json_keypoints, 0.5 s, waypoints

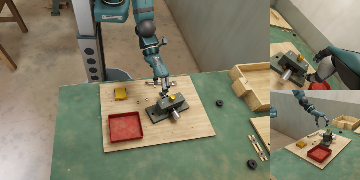R 273 -566 164, 9 -26 -96, 32 -91 28, 53, tips 16 14 124, 21 81 125, 4 84 125. Base. Camera 120 -972 725, 7 57 -82, 100 -3 7
{"arm": {"points": [262.0, -535.1, 279.2, 260.8, -533.1, 153.7, 284.3, -599.7, 173.9], "thumb": [15.5, 14.2, 124.4], "index": [20.9, 81.3, 125.2], "middle": [4.2, 84.0, 125.0]}, "base": [0.0, 0.0, 0.000]}

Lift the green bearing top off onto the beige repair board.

{"arm": {"points": [305.2, -526.1, 277.5, 311.7, -540.5, 151.5, 341.2, -608.9, 188.2], "thumb": [14.7, 7.7, 124.7], "index": [20.9, 85.8, 125.6], "middle": [4.2, 85.4, 125.1]}}
